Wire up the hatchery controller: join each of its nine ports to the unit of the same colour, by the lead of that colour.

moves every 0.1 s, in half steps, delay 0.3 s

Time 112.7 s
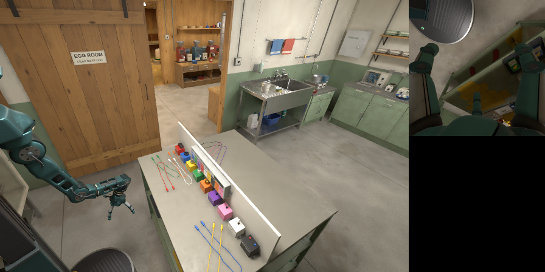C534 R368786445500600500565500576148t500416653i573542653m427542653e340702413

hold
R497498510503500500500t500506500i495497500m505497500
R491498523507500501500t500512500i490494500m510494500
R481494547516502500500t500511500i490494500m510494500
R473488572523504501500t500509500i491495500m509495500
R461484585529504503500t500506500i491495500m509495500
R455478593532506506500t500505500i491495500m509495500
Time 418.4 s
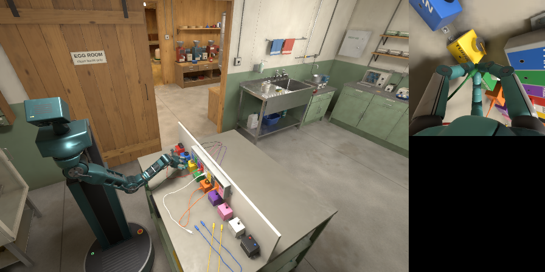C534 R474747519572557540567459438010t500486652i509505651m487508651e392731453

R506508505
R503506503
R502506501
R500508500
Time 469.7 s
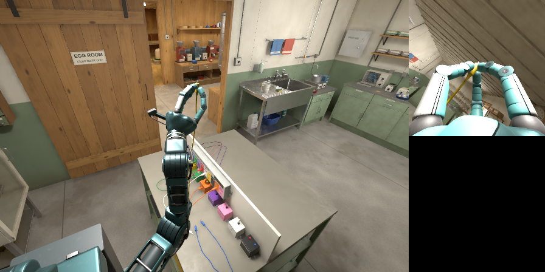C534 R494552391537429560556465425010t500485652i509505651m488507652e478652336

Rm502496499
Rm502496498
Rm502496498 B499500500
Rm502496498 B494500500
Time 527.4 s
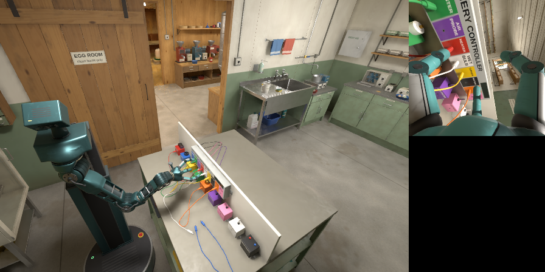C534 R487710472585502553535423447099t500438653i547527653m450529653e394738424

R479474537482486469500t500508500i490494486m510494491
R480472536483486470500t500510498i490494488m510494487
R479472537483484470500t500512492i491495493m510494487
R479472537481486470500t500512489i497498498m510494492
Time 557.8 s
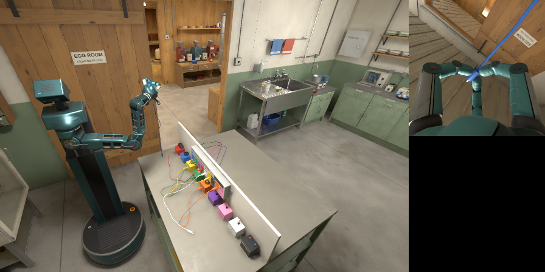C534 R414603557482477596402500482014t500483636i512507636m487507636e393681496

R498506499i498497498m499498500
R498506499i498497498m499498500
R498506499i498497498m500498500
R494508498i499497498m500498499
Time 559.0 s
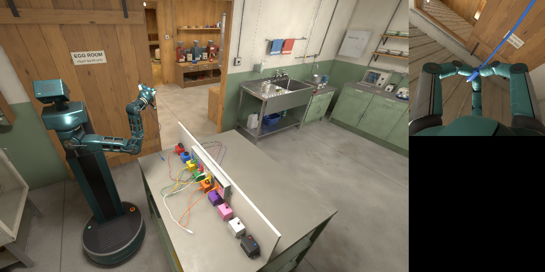C534 R403614551474487596403501474014t500483636i513507636m487507636e393688490

R436556464483486496500i497496498m501497499
R445550466485486495500i497496497m501497499
R467530480i497496497m500497499
R490510494i497496497m500497499
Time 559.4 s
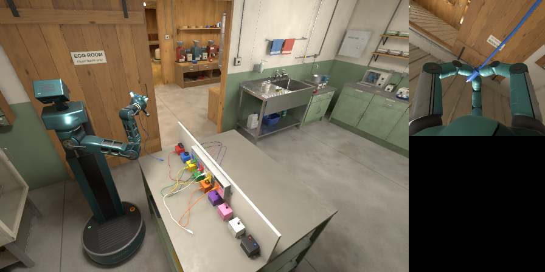C534 R389626544464500593407501464014t500483636i512507636m488507636e392693482

Rt500503499i499497499m499498500
Ri499497499m499498500
Rt500503498i499497499m499498500
R498498499i499497498m499498499
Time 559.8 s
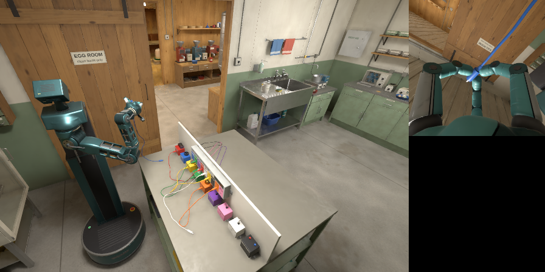C534 R383632540459505591409501459014t500483636i512507636m488507636e391695480

Ri498497498m500498499
Ri498497498m500498500
R492512491i498497498m500498500
R476538472497498500500i498497498m500498500
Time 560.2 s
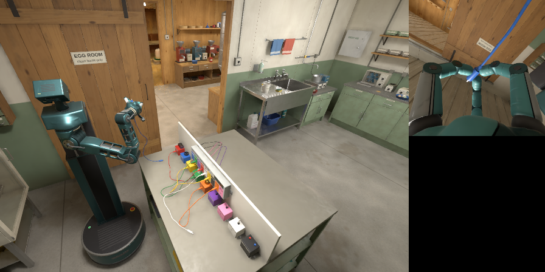C534 R383632540459505591409501459014t500483636i512507636m487507636e391695480

R464558453i498497498m500498499
R461566443497498500500i498497498m500498499
R464566443t500504498i498497498m500497499
R467566446t500504497i497496497m501497499
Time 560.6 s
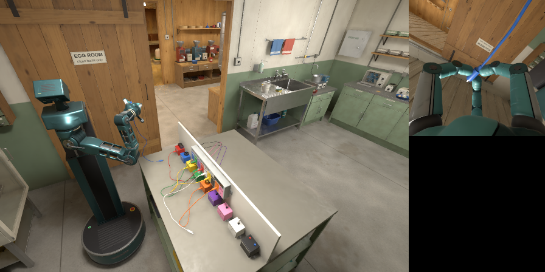C534 R380637537459507591409500458014t500483636i512507636m487507636e388701475

R478568449500502500500i497496497m501497499
R494568455498506499500i497496497m501497499
R514570462498510499500t500503498i498497498m500498499
R534570469500514500500t500503499i498497499m499498500
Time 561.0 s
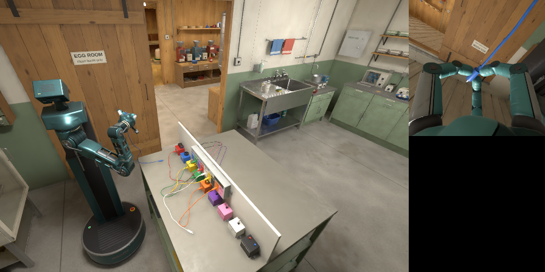C534 R373651525459507591409500459014t500483636i512507635m488507635e378715464

R549568473500518500500i499497499m499498500
R555568476498520499500i499497499m499498500
R556568477496520499500t500504498i498497498m500498500
R555568484493518499500t500503498i498497499m500498500
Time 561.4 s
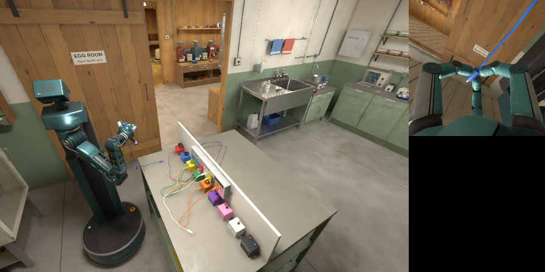C534 R377666517467507594406500467014t500483636i512507636m488507635e365728461

R555564494487518500500t500504498i498497498m500497499
R552558507479516497500i497497498m501497499
R550554519470516498500t500504497i497496497m501497498
R549550526467516498500i497496497m501497498
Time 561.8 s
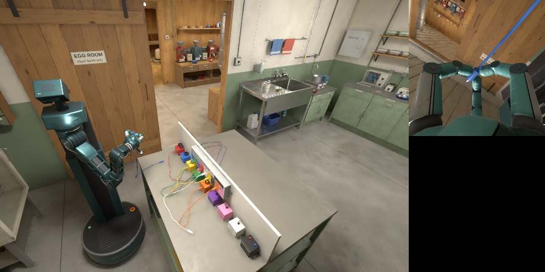C534 R388679513479509597402500479014t500483636i512507636m487507636e359734463

R549550529464516499500i497496497m501497499
R548550527464514499500i497496497m500497499
R548550527464514499500i497496497m500497499
R548552527464516499500t500504498i497496498m500497499
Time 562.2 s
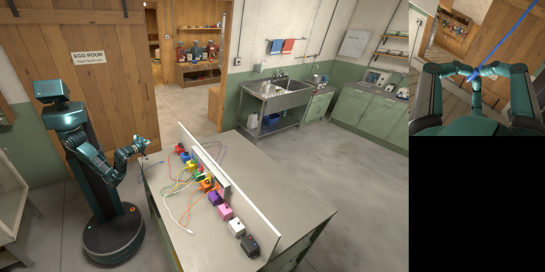C534 R401693517491530595400498492013t500483636i512507635m488507635e361734469

R546552526464516499500i497496498m500497499
R543554521465518501500i497496498m500497499
R538554517466518506500i497496498m500497500
R532556512469520508500i497496498m500497500
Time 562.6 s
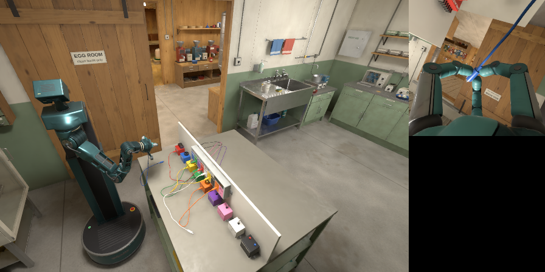C534 R410703522500551586400498501013t500483636i512507635m488507635e364733476

R529558509471522509500i497496497m500497499
R526560506470522511500i497496497m500497499
R527560505468522512500i497496497m500497499
R529558506470522511500i498496497m500497499
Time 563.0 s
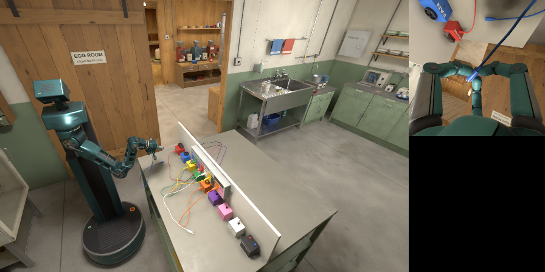C534 R419717526508572569401496516014t500483636i512507636m488507636e364732487

R529558509471522512500i498496497m500497499
R528560508471522512500i498496498m500497500
R529560506470522511500i498497498m500497500
R529560506470522511500i497496498m500497499
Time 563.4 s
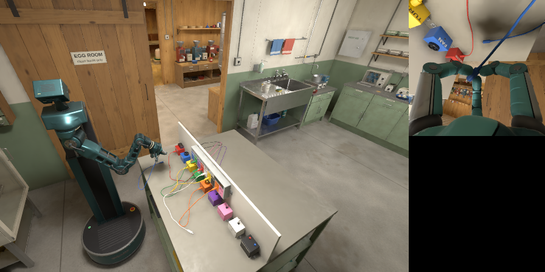C534 R424729526510585552405493531013t500483636i512507635m488507635e364732493

R529560506470520511500i497496498m501497499
R529560506470520511500i497496498m500497499
R528558508471520512500i497496498m500497499
R526554509472520511500i497496497m500497499
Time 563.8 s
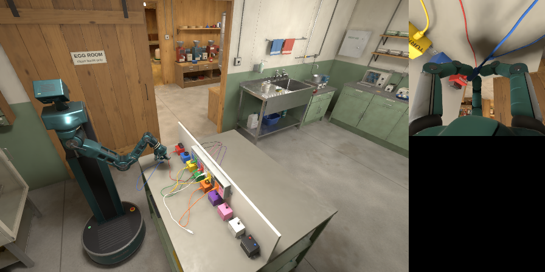C534 R431743527508596528413493549014t500483636i512507635m488507636e364729503

R523548507478518507500i497496497m500497499
R517538504482514506500i497496497m500497499
R512524502489508504500i498496498m500497499
R504510501494504500500t500503498i498497498m500497499
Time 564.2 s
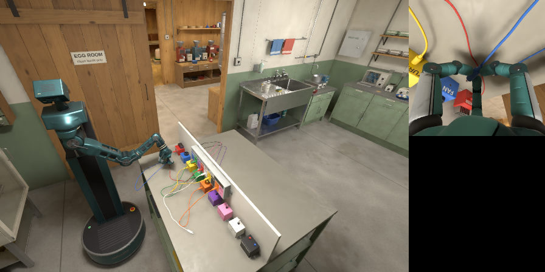C534 R436754528503600509420497560013t500483636i512507636m488507636e367725508

Ri499498499m499498500
R498498499500500500500i499497499m499498500
Ri499497498m499498499
Ri498497498m500498499
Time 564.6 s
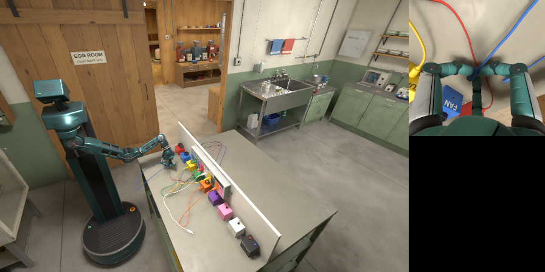C534 R439760529500600500425500566014t500483636i512507636m488507636e369721512

R500500500i498497498m500498499
Ri498497498m500498500
Ri498497498m500498500
R503504503i498497498m500498500
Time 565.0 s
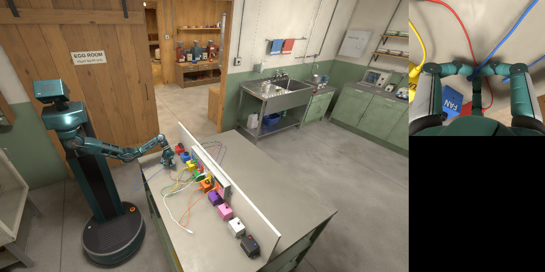C534 R439760529500600500425500566014t500483636i512507636m487507635e369721511

R513512506i498497499m500498500
R524520512i498497499m500498500
R533528517i498497498m500498499
R534532519i498497498m500498499
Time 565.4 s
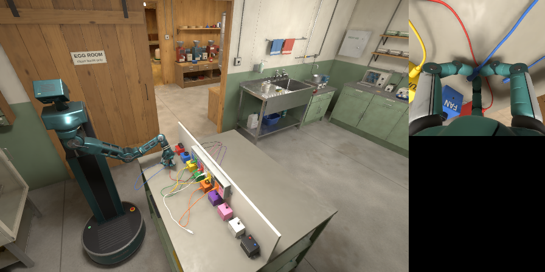C534 R439760529500600500425500566014t500483636i512507635m487507636e369721512

R527532515i498497497m500497499
R517526511t500504498i497496497m501497499
R508520506i498497498m500497499
R503514503t500502499i499498499m500499500
